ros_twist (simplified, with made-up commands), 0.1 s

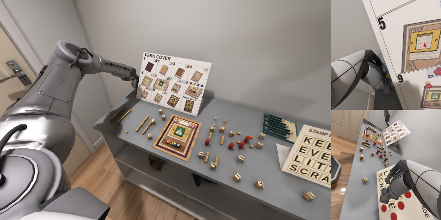R 500 -418 153, 0 0 -100, 50 87 0, 9, tips 17 33 122, 18 69 124, 7 47 80, -11 43 71. L 786 562 15, 6 -20 -98, -96 -27 -1, 10, tips 17 -32 123, 18 -69 123, 7 -47 80, -11 -44 71. Base. Head 26 41. Camera 132 36 540, 67 32 -66, 43 -90 0

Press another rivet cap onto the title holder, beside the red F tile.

right_twist: {linear: {x: 0.000, y: 0.000, z: 0.000}, angular: {x: 0.00, y: 0.00, z: 0.00}}
right_gripper: {position: 0.009}
right_thumb: {thumb_x: 0.000, thumb_y: 0.000, thumb_z: 0.000}
right_index: {index_x: 0.000, index_y: 0.000, index_z: 0.000}
right_middle: {middle_x: 0.000, middle_y: 0.000, middle_z: 0.000}
right_ring: {ring_x: 0.000, ring_y: 0.000, ring_z: 0.000}
left_twist: {linear: {x: 0.003, y: 0.001, z: -0.010}, angular: {x: 0.00, y: 0.00, z: 0.00}}
left_gripper: {position: 0.010}
left_thumb: {thumb_x: 0.000, thumb_y: 0.000, thumb_z: 0.000}
left_index: {index_x: 0.000, index_y: 0.000, index_z: 0.000}
left_middle: {middle_x: 0.000, middle_y: 0.000, middle_z: 0.000}
left_ring: {ring_x: 0.000, ring_y: 0.000, ring_z: 0.000}
cmd_vel: {linear: {x: 0.000, y: 0.000}, angular: {z: 0.00}}
head: {pan: 0.00, tilt: 0.00}
